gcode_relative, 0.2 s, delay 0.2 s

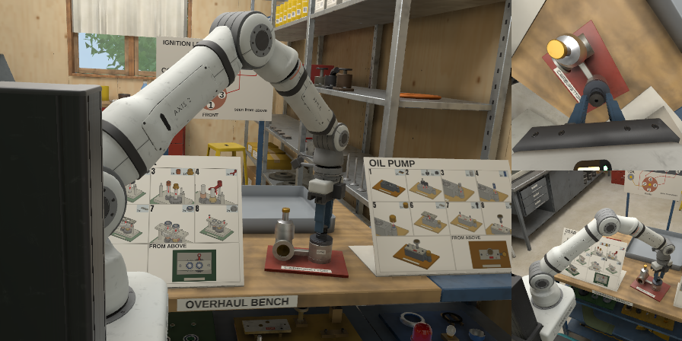R 449 -501 102, -1 0 -100, 76 -65 -1, 33. Base. Camera -598 -145 476, 96 -17 -22, -16 -99 5

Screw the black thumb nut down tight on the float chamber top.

G91 G1 X0.0 Y-0.3 Z-0.6 A-0.2 B0.0 C24.4 S33.5
